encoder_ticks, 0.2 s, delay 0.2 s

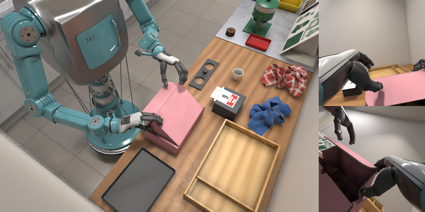R joints 10 22 -17 97 109 -21 -85, 530 -115 139, 64 53 -55, 42 35 84, 61, tips 15 9 125, 21 85 125, 4 84 125. L joints 15 21 -40 127 -24 -55 79, 488 62 206, 60 -49 -64, -80 -30 -52, 60, tips 15 -9 124, 21 -84 125, 4 -84 125. Torso joints 362. Base. Camera 827 -439 909, -36 43 -82, 78 63 -1
2156,2294,1859,3155,3292,1805,1076,61,15,9,125,21,85,125,4,84,125,2215,2292,1593,3490,1772,1420,2951,60,15,-9,124,21,-84,125,4,-84,125,362,0,0,2048

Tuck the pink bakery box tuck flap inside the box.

2156,2292,1859,3154,3292,1804,1074,54,15,12,124,21,81,125,4,81,125,2207,2182,1585,3419,1742,1370,3015,60,15,-10,124,21,-84,125,4,-84,125,362,0,0,2048
